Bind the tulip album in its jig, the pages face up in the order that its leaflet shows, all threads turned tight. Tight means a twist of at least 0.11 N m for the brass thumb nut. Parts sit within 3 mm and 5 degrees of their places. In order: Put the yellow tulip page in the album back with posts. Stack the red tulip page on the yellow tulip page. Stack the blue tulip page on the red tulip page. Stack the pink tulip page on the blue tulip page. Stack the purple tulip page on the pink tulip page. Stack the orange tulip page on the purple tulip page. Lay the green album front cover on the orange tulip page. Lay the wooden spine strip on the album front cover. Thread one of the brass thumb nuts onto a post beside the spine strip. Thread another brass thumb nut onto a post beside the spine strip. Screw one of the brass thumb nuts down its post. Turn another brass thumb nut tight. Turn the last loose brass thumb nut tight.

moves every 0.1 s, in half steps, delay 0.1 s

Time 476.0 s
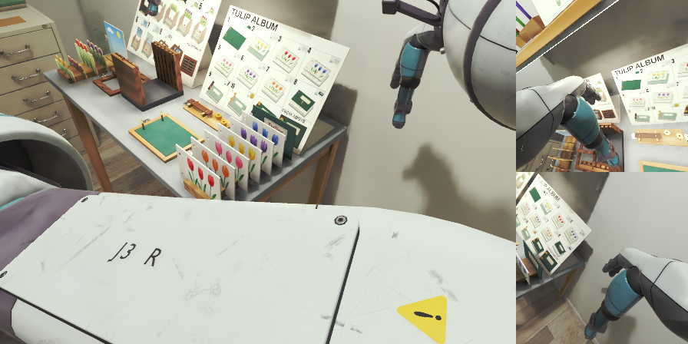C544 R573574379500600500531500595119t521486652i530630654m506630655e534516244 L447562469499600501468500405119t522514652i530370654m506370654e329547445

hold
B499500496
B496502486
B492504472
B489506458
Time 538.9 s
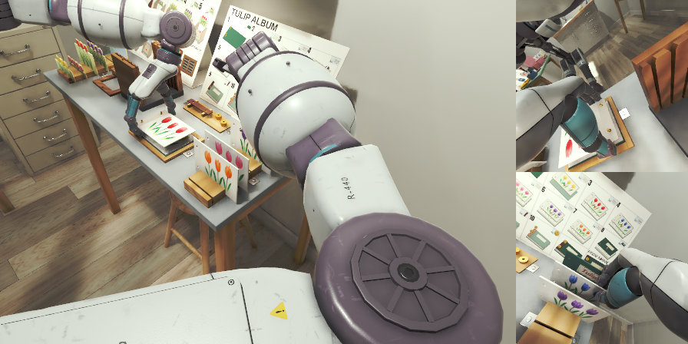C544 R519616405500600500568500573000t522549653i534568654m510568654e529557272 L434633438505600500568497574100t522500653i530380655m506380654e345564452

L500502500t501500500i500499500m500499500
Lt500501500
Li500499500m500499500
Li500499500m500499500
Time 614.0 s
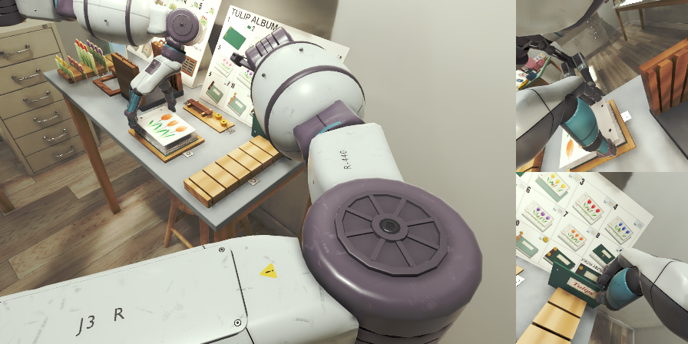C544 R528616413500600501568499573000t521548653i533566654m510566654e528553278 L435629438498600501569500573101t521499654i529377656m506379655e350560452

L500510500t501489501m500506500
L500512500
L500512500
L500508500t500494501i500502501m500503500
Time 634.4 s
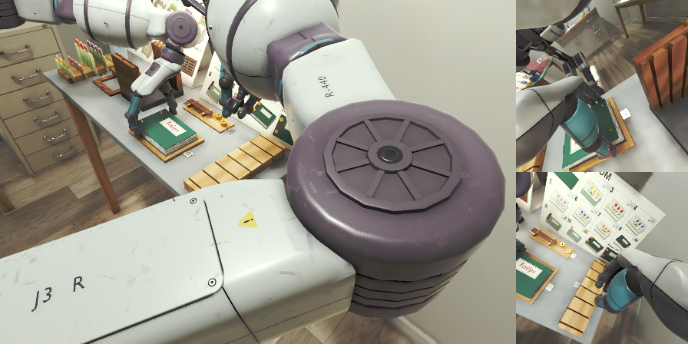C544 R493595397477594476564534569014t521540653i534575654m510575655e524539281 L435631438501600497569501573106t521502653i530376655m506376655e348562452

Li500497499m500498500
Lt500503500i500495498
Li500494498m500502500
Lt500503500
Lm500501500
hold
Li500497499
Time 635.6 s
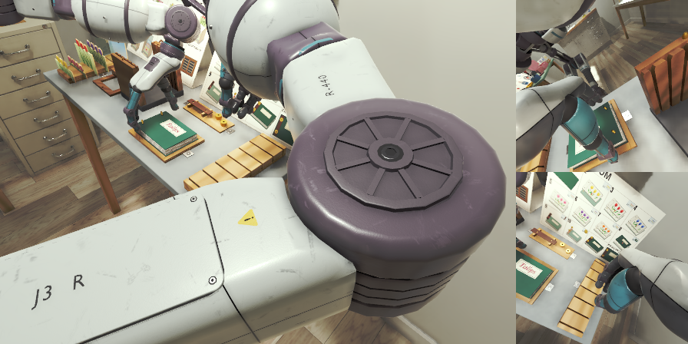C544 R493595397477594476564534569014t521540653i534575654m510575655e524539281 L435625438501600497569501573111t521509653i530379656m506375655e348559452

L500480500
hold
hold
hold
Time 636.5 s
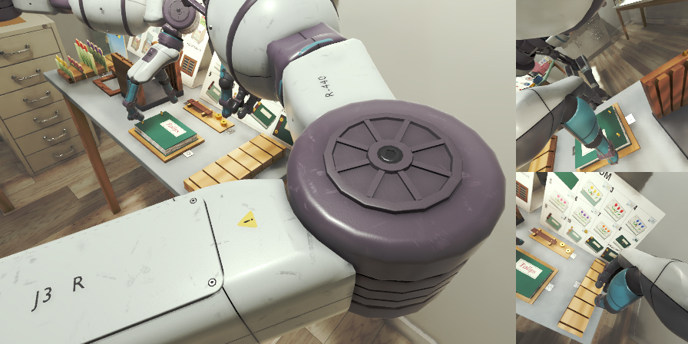C544 R493595397477594476564534569014t521540653i534575654m510575655e524539281 L435621438501600497569501573097t521512652i525374654m506416641e348558451

Lm502518462
hold
hold
hold
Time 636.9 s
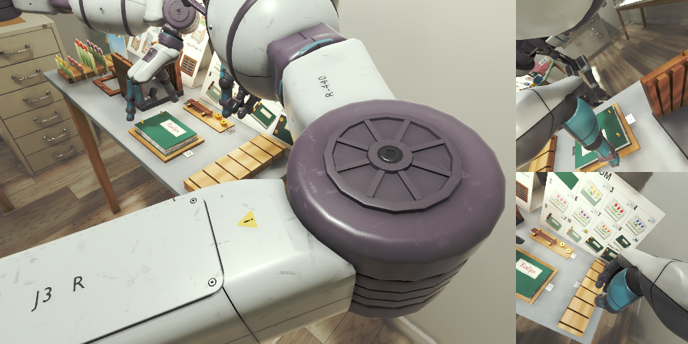C544 R493595397477594476564534569014t521540653i534575654m510575655e524539281 L435621438501600497569501573085t522514652i522371653m509446594e348558451

hold
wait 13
L511500511t500492502i500503501
L521500519t500489502i500506502
L527500521t500486501i500509501
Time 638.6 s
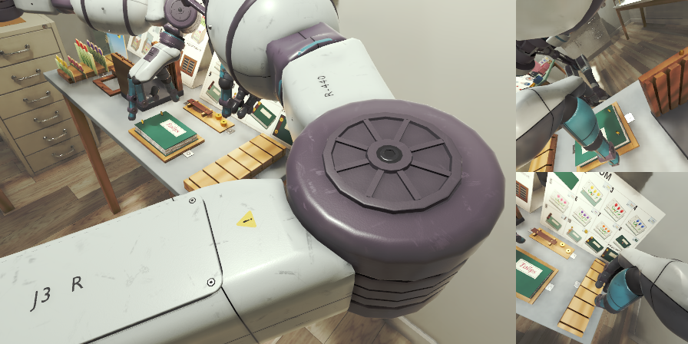C544 R493595397477594476564534569014t521540653i534575654m510575655e524539281 L437621440501600497568501573078t522508653i522374654m509446593e350558451

L527500521503500501500t499488500i499510501
L527498523t499490500i499510500
L525498524t500490500i500510500e527494497
L525500522t500491499i500510500e527494497
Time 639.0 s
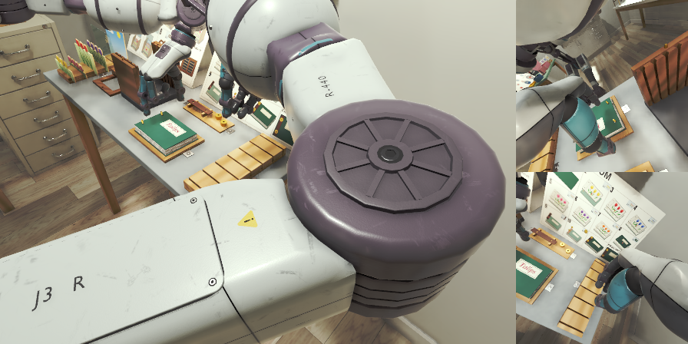C544 R493595397477594476564534569014t521540653i534575654m510575655e524539281 L443621445500600498568501573056t521494653i521388655m509446593e356558451

L527500521t500490493i500510497e529494496
L527500521t502489485i501510491e529498496
L527498521502502499500t502490483i502509486e533486495
L525500522t502494487i503508483e532474493
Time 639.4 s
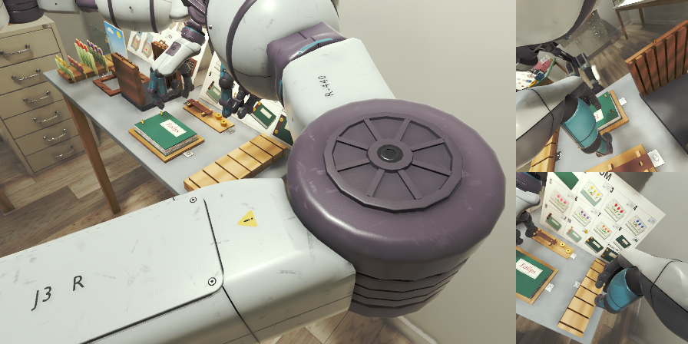C544 R493595397477594476564534569014t521540653i534575654m510575655e524539281 L448621449500600498569501573034t523479640i522403646m509446593e363557450

L527498521t501494493i503508489e532480493
L525500522503500501500t500493497i502509495e530496494
L525500522t500496499i501504499e532496493
L525500524t500499500i500504500e532500493
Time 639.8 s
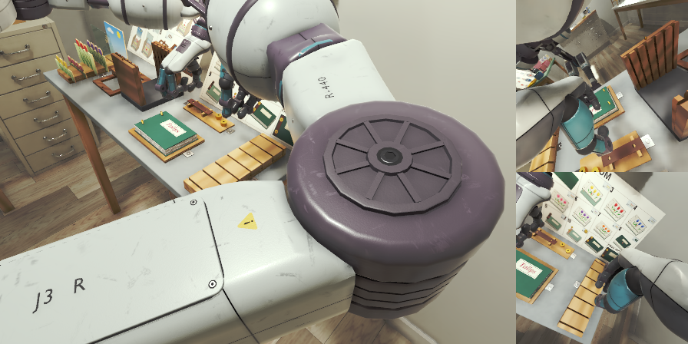C544 R493595397477594476564534569014t521540653i534575654m510575655e524539281 L454621454500600498569501572022t524472633i525413635m509446593e370554449

L527500521e532502493
L527500521t500498500
L527498521t500499499i500501499m500500499
L524504520504500500500t500497499i500504499m500500497
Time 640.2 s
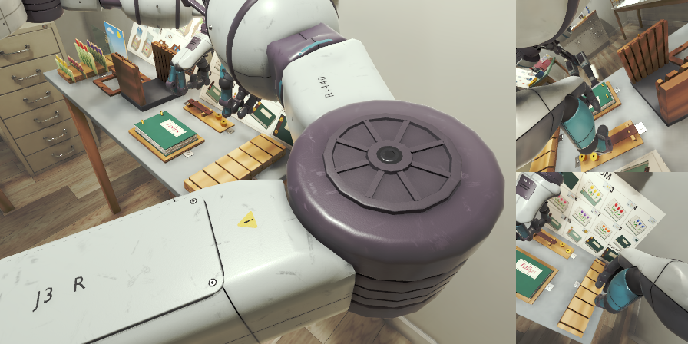C544 R493595397477594476564534569014t521540653i534575654m510575655e524539281 L459621459500600498569501572020t524471633i525414635m509446593e378555447

L523512518t500499500i500499500m500499500
L516516513t500499500i500501500m500499500
L508520508i500498501m500500501
L504522505
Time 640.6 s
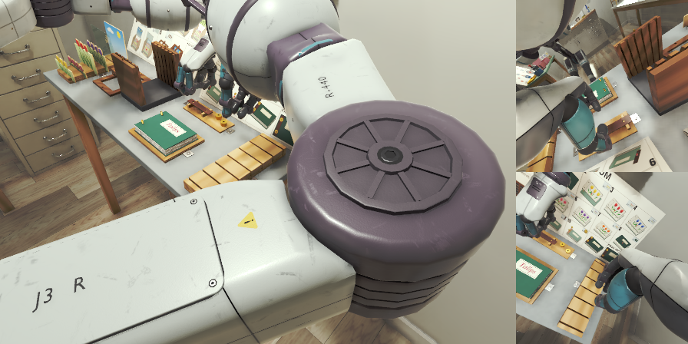C544 R493595397477594476564534569014t521540653i534575654m510575655e524539281 L463624462500600500569500572019t524469633i525415635m509445592e382557446

L501522502i500499500e502504499
L500522500e502502499
L500518500
L500512500
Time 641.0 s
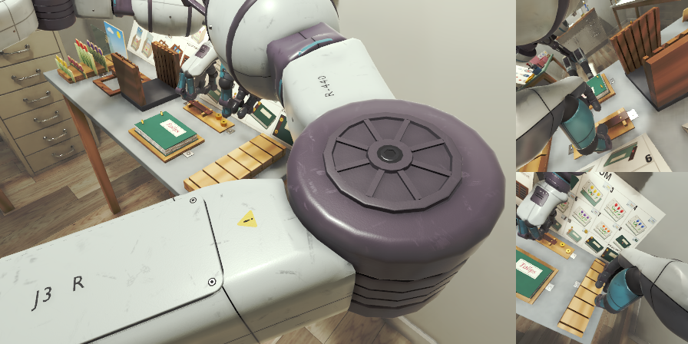C544 R493595397477594476564534569014t521540653i534575654m510575655e524539281 L463628463500600500569500572019t524469633i525414635m509446592e383558445

hold
hold
hold
L500514500
L498530501
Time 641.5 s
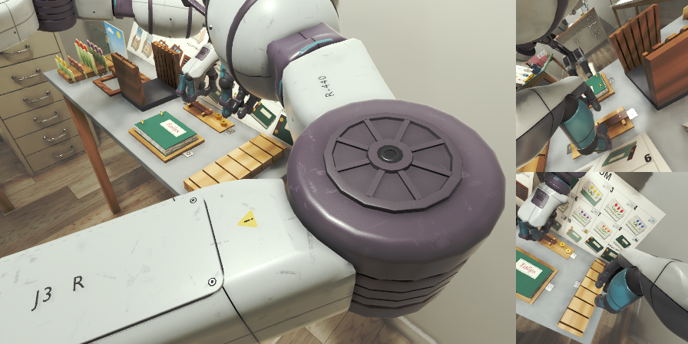C544 R493595397477594476564534569014t521540653i534575654m510575655e524539281 L463629463500600500569500572019t524469633i525414635m509446592e383559445

L498534501500498500500
L498526501
L498520501
L500518500
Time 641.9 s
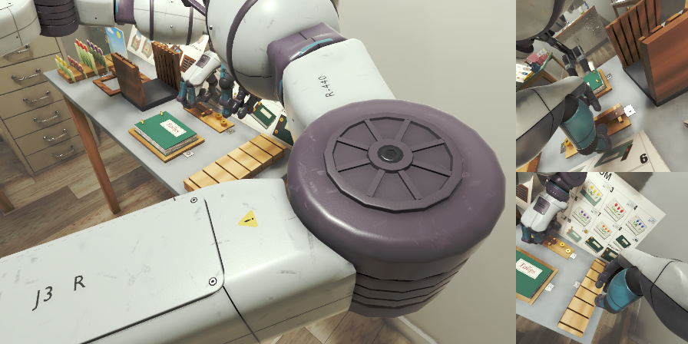C544 R493595397477594476564534569014t521540653i534575654m510575655e524539281 L463636463500600500568500573019t524469633i525414635m509446592e383562446

hold
hold
Lt500499500i500501500
Lt500496500i501505500
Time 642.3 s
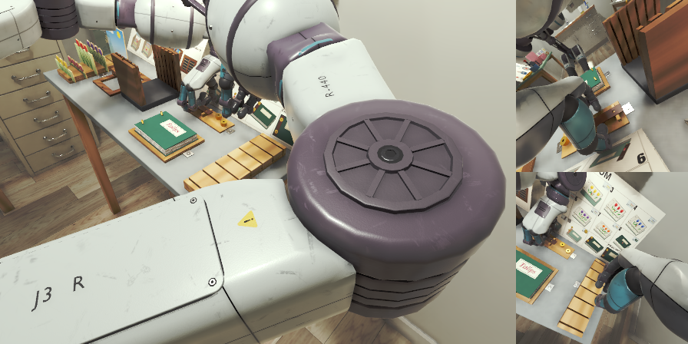C544 R493595397477594476564534569014t521540653i534575654m510575655e524539281 L463637463500600500568500573019t524469633i525414635m509446592e383563446

L500500500
Lt500496500i501505500
Li500505500
Li500505500
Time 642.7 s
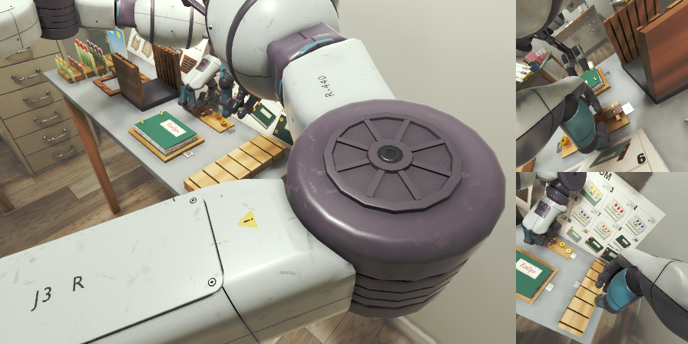C544 R493595397477594476564534569014t521540653i534575654m510575655e524539281 L463637463500600500568500573011t525465633i526421635m509446592e383563446

Lt500498500i500505500
Lt500497500i501505500
Lt500497500i501505500
Lt500497500i501505500
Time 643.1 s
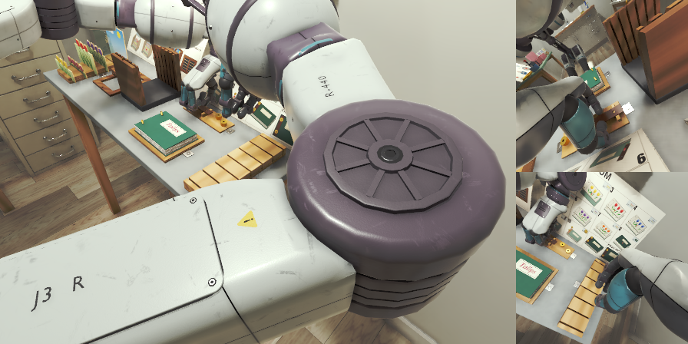C544 R493595397477594476564534569014t521540653i534575654m510575655e524539281 L463637463500600500568500573006t524462633i527427635m509446592e383563446

Lt499500500i500501500
Lt500498499i500502499m500500498
Li500502498m500501496
Lt500495498i500504498
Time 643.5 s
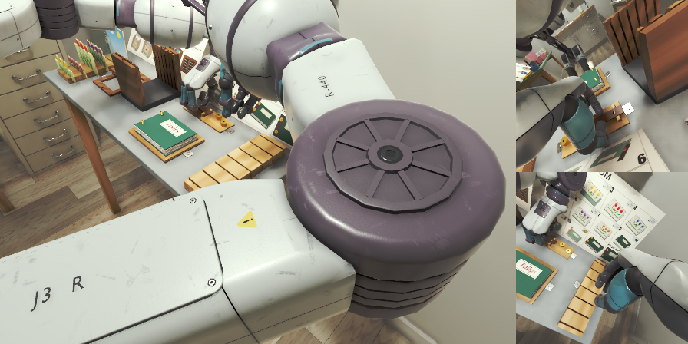C544 R493595397477594476564534569014t521540653i534575654m510575655e524539281 L463637463500600500568500573005t524462633i527428635m509446591e383563446

Lm500500496
Lt501496499m500500496
Lm500500496
L500496500m500500496
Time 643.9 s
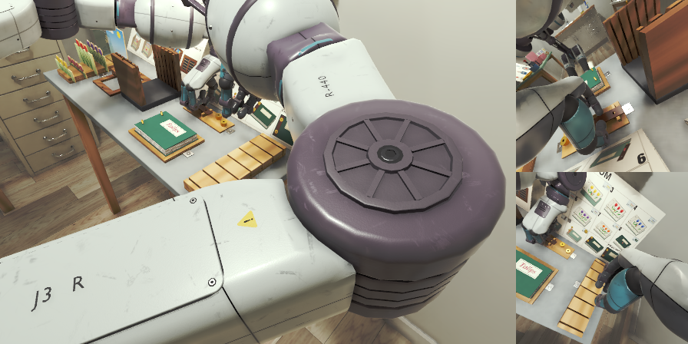C544 R493595397477594476564534569014t521540653i534575654m510575655e524539281 L463637463500600500568500573004t524461633i527428635m509446585e383563446

L500478500e500484500
L499456498e494476501
L495444493500492500500t501495499i501504499m500499498e486474504
L490446487500484500500e476472506
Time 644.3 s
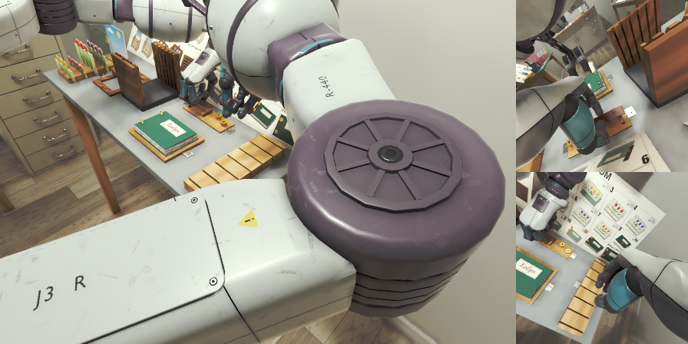C544 R493595397477594476564534569014t521540653i534575654m510575655e524539281 L463630462500600501567500575004t524461633i527429635m509446583e382559446

L484464478498474501500m500499497
L480488469498466501500
L476500469498462501500
L478500468497462499500
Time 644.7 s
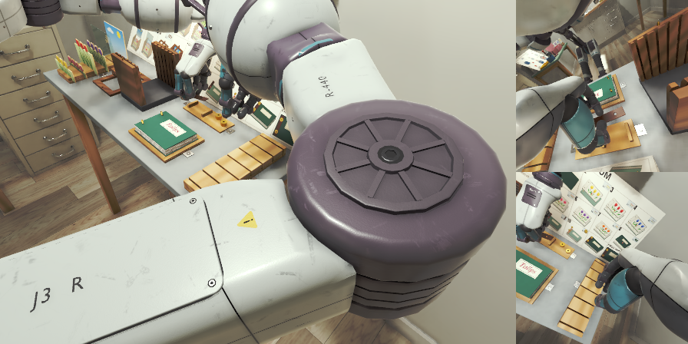C544 R493595397477594476564534569014t521540653i534575654m510575655e524539281 L459625456499600501548499588004t524461634i527429635m509445580e372557448

L478500468497462499500e437500512
L477500466497462499500e437496510
L477498466497460499500e434496509
L478498468497460499500
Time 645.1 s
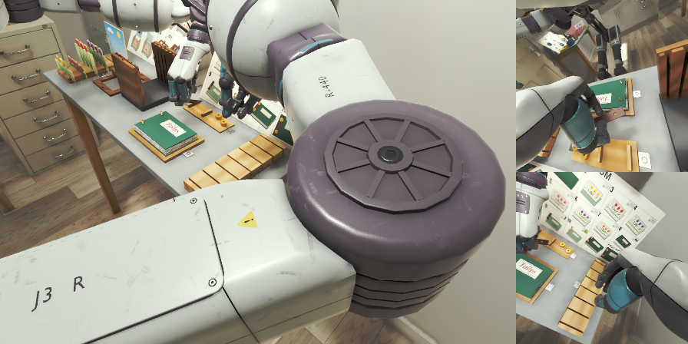C544 R493595397477594476564534569014t521540653i534575654m510575655e524539281 L454625449500600501521499598004t524461634i527429635m509445580e358556451

L476502469497462499500
L477500471499462498500
L476500475499462498500
L476498480497462499500e432500499
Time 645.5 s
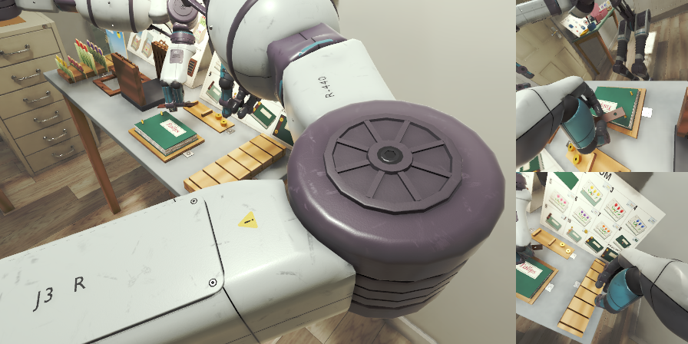C544 R493595397477594476564534569014t521540653i534575654m510575655e524539281 L449625443500600501492499600004t524461634i527429635m509445580e344557451

L475500487497462499500e436498497
L475500491499460498500t501494497m500499499e430502495
L473502494499460498500e430504493
L476500495499462498500
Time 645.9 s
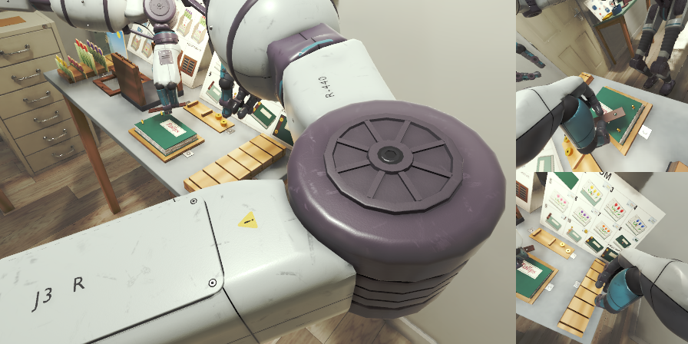C544 R493595397476594476564534569014t521540653i534575654m510575655e524539281 L443625440499600501464499593005t524461634i527429635m509444579e330557450

L476498495499462498500
L476500495499462498500
L474500496500464500500
L476500495500466500500
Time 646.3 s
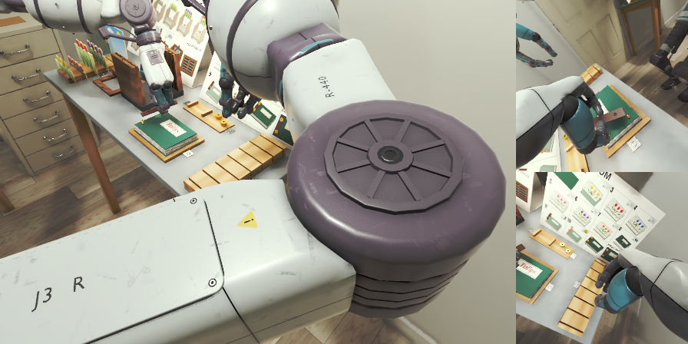C544 R493595397477594476564534569014t521540653i534575654m510575655e524539281 L438625439499600501439499579005t524461634i527429635m509444579e316558448

L483498496499474498500
L488498498499482498500e471498493
L494500501
hold
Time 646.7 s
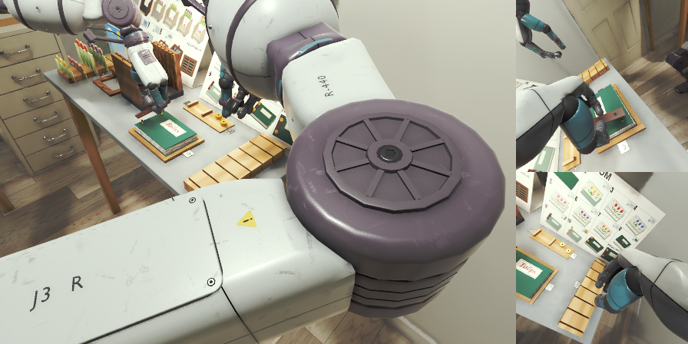C544 R493595397477594476564534569014t521540653i534575654m510575655e524538281 L435625438500600501428499569005t524461634i527429635m509444579e310558446

hold
hold
L498504501500498504500
L498506501499496507500
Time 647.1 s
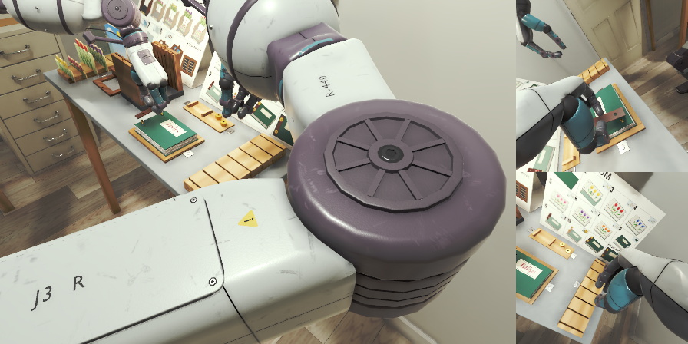C544 R493595397477594476564534569014t521540653i534575654m510575655e524538281 L435625438498600500428499569005t524461634i527429635m509444579e310558446

L498508501499496509500
L499508503499496509500
L497508503499496509500
L497508503499496509500
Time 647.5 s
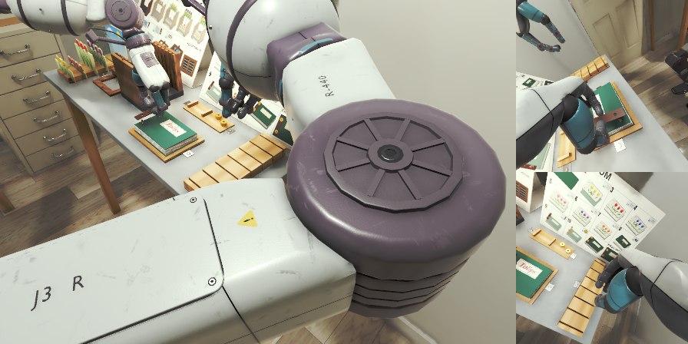C544 R493595397477594476564534569014t521540653i534575654m510575655e524538281 L434627439492600500426494567005t524461634i527429635m509444579e312558447

L497508503499496509500
L498508501499496509500
L498508501499496509500
L496508502499496509500
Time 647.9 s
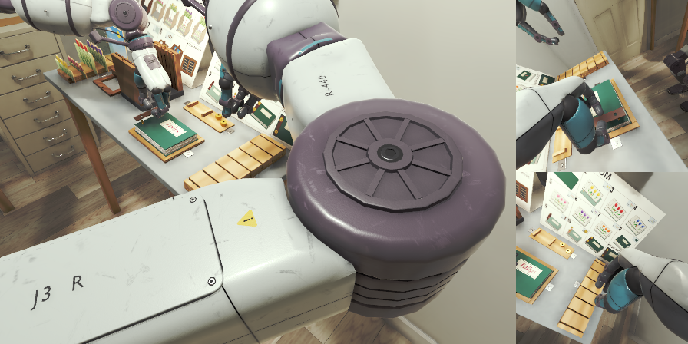C544 R493595397477594476564534569014t521540653i534575654m510575655e524538281 L434629439485599499424490565005t524461634i527429635m509444579e315557447

L497510503499496507500
L499510503499496507500
L498508501
hold
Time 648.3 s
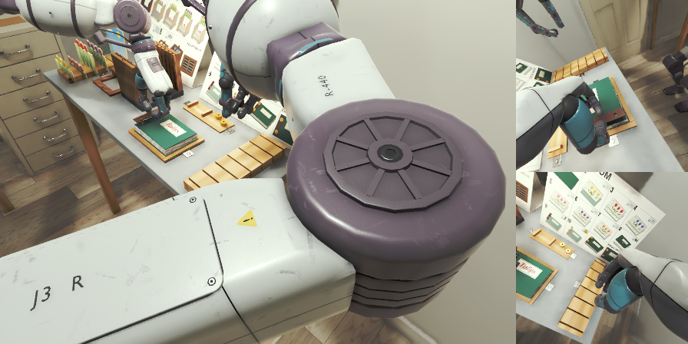C544 R493595397477594476564534569014t521540653i534575654m510575655e524538281 L433631440481598497423486563005t524461634i527429635m509444579e316557448

L500500500
hold
hold
L500506500
L500510500
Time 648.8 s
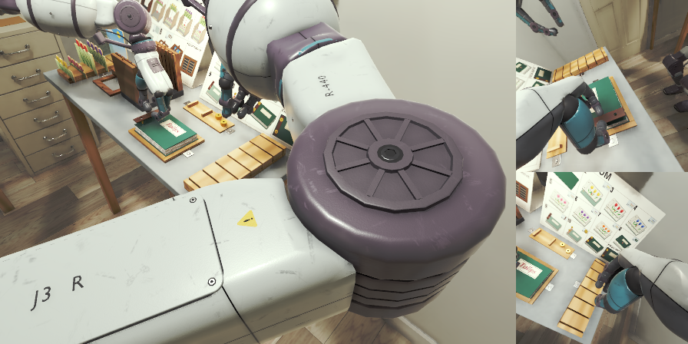C544 R493595397477594476564534569014t521540653i534575654m510575655e524538281 L433631440481598498423486563005t524461634i527429635m509444579e316558448

L500512500
L500510500
L500510500
L500512500e503496501
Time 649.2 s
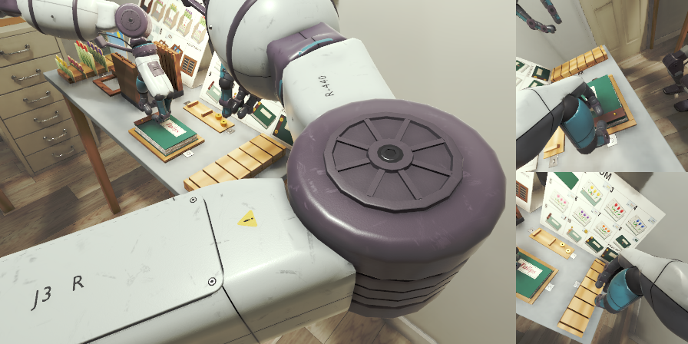C544 R493595397477594476564534569014t521540653i534575654m510575655e524538281 L433633440481598498423486563005t524461634i527429635m509444579e317558448

L500512500
L500500500
hold
hold
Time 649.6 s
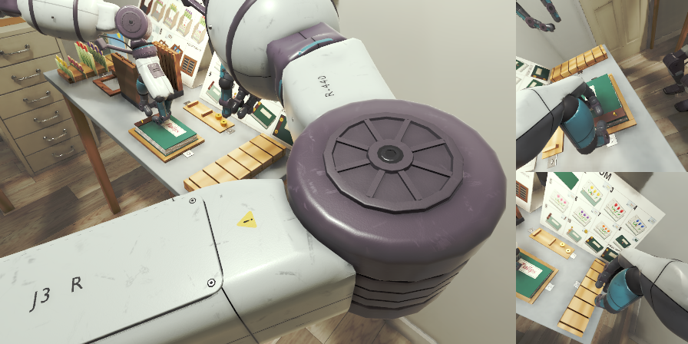C544 R493595397477594476564534569014t521540653i534575654m510575655e524538281 L433634440481598498423487563005t524461634i528429635m509444579e317558448

hold
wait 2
Li500503499
Lt501498499i500501500
Lt500501500i501500500
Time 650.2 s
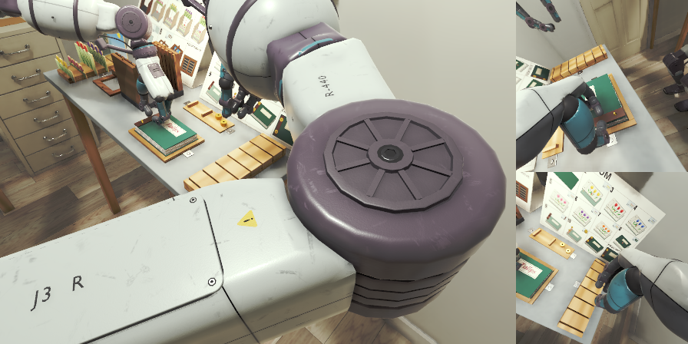C544 R493595397477594476564534569014t521540653i534575654m510575655e524538281 L433634440481598498423486563005t524461634i527429635m509444579e317558448

Li500499500
Lt500501500
Lt500502500i499498500
Lt500503500i500497500
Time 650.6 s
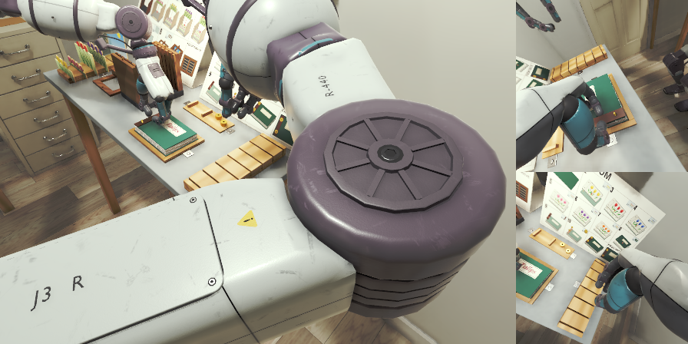C544 R493595397477594476564534569014t521540653i534575654m510575655e524538281 L433634440481598498423486563006t524463634i527428635m509444579e317558448

Lt500505500i499492500m500501502
Lt500507501i498486500m500501507
Lt500505500i497484500
Lt500502499i498487500m500500507
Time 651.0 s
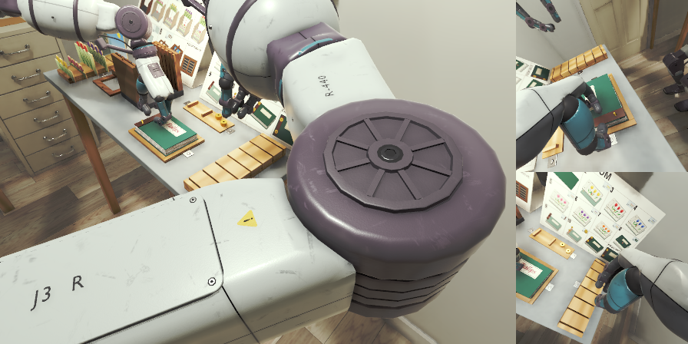C544 R493595397477594476564534569014t521540653i534575654m510575655e524538281 L433634440481598498423487563018t524469634i526417634m509445584e317558448

Lt500499499i498491501m500500507
Li499495501m500501506
Li499497502m500501504
Li499499502m500500502
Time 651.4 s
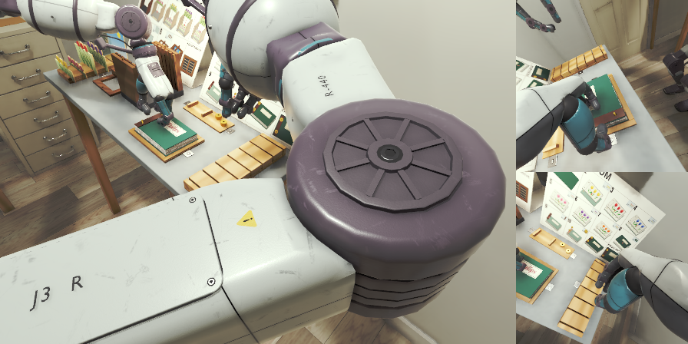C544 R493595397477594476564534569014t521540653i534575654m510575655e524538281 L433634440481598497423487563020t524468633i525411634m509446592e317558448

Li499500502
Li499501502
hold
Li499501501
Li500502501
hold
Li500502501
Li500502501
L502488499
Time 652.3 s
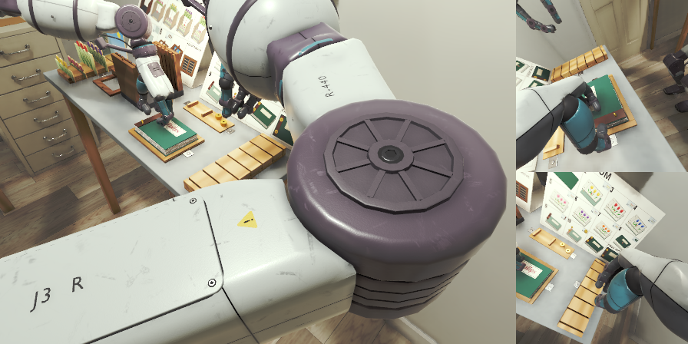C544 R493595397477594476564534569014t521540653i534575654m510575655e524538281 L433633439481598497423487563018t524468633i525415636m509445593e317558448

L506466498i500501500
L528452490500496500500
L557452480502490499500i500500499
L565468490503480497500
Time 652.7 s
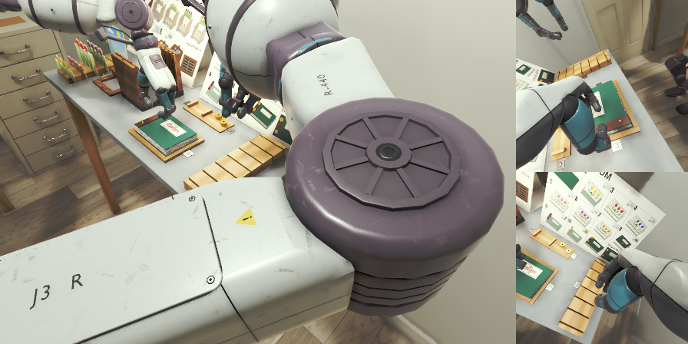C544 R493595397477594476564534569014t521540653i534575654m510575655e524538281 L439625437481598497421487560017t524468633i525416636m509445593e321555449

L559490510504470494500
L550502524504464494500e513488501
L549504527503462492500
L550502524505462491500
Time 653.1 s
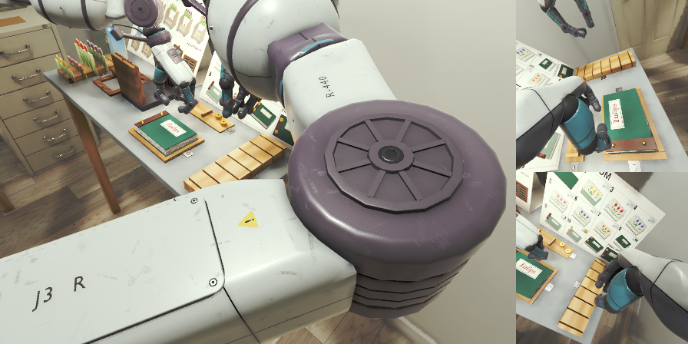C544 R493595397477594476564534569014t521540653i534575654m510575655e524539281 L451624441486599496408488538018t524468633i525415635m509445593e326553449

L550504524505464491500
L550504524505464491500
L550506526506462493500e522486501
L550504526508462492500e524480501
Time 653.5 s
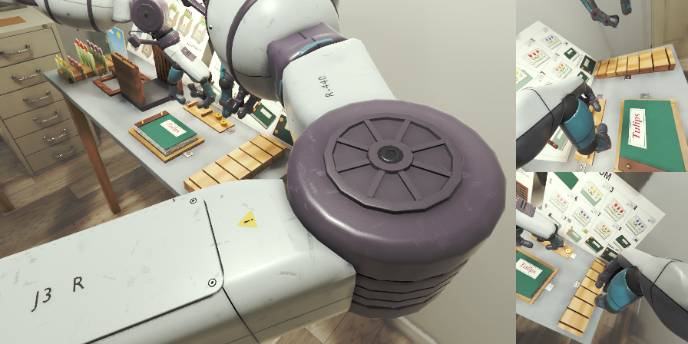C544 R493595397477594476564534569014t521540653i534575654m510575655e524539281 L463625446491600496401492511018t524468633i525415635m509445593e331551450

L550504524507464491500e526478500
L549504523505464491500
L547506523506464493500
L542510521506470493500
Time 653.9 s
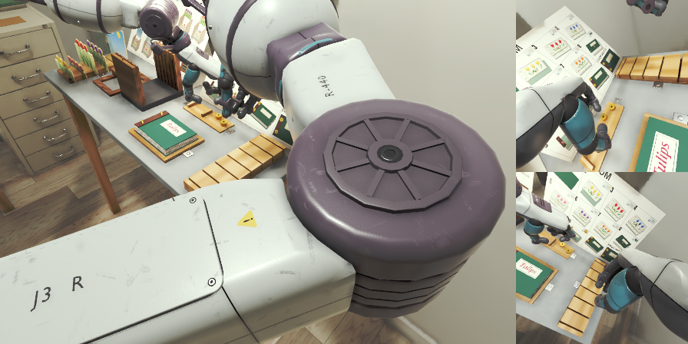C544 R493595397477594476564534569014t521540653i534575654m510575655e524539281 L474625451497600498401497484018t524468633i525415635m509445593e338547450

L533516516504476494500
L520524511503484497500
L507530506
L501524502502498499500
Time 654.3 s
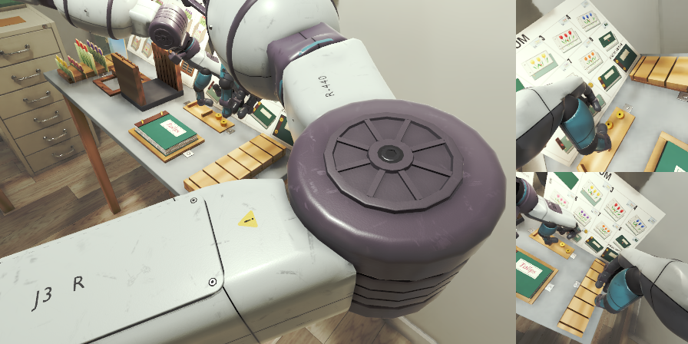C544 R493595397477594476564534569014t521540653i534575654m510575655e524539281 L479630454499600499404499472018t524468633i525415635m509445593e343548450

hold
hold
L498512501e500500500
L496522502e498504501
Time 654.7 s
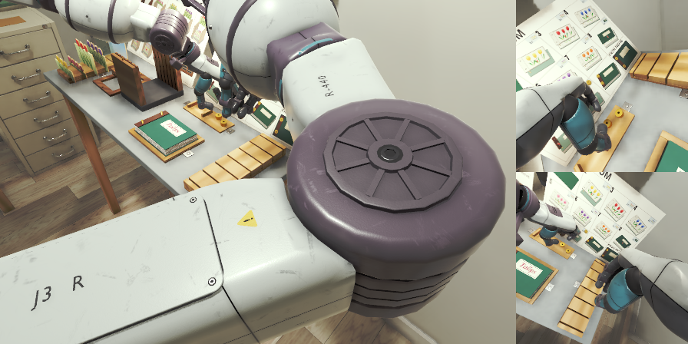C544 R493595397477594476564534569014t521540653i534575654m510575655e524539281 L479632454500600500404500471018t524468633i525415635m509445593e343548450

L496526502e498504501
L496524502
L498520501
L500514500
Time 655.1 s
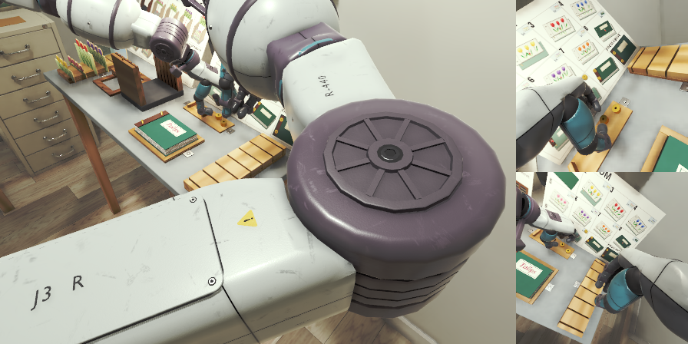C544 R493595397477594476564534569014t521540653i534575654m510575655e524538281 L478637454500600499404499471018t524468633i525415635m509445593e343550451

L500508500
hold
hold
Lt500498500i500502500
Lt500495500i500505500
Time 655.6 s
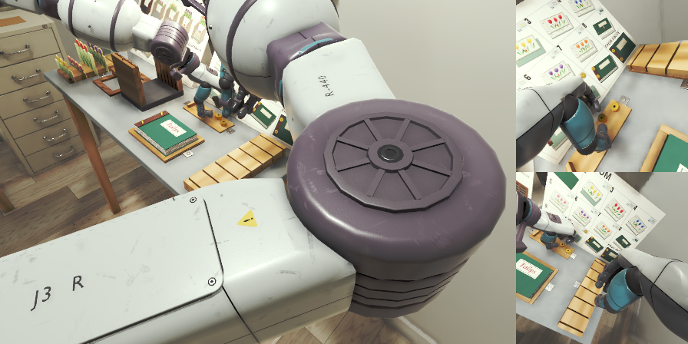C544 R493595397477594476564534569014t521540653i534575654m510575655e524538281 L478638454500600500404500471017t524468633i525416635m509445593e343550451

hold
Li501505500
Li501505500
Lt500499500i501505500
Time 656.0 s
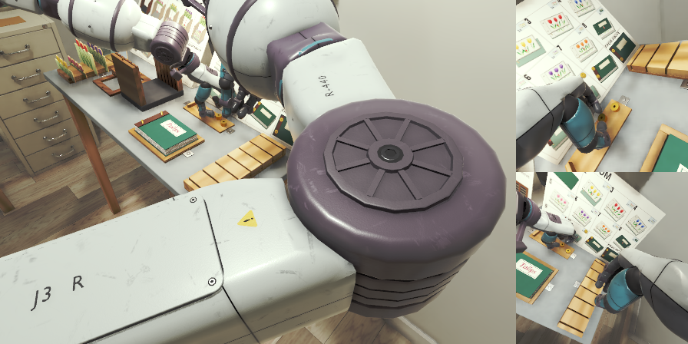C544 R493595397477594476564534569014t521540653i534575654m510575655e524538281 L478638454500600500404500471009t524463633i526422636m509445593e343550451

Lt500498500i500505500
Lt500497500i500505500
Lt500496500i500505500
Lt500500499i500501499
Lt501499498i501502498m500500499
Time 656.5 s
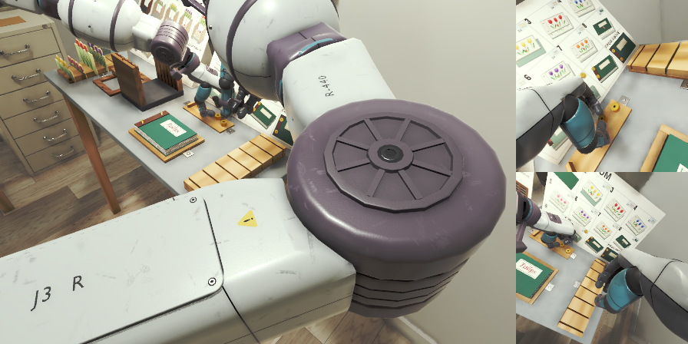C544 R493595397477594476564534569014t521540653i534575654m510575655e524538281 L478638454500600500404500471005t524461634i527427636m509445593e343550451

Lt501498498i501503498m500500496
hold
Lt500496499i500504499m500500496
Lm500500496
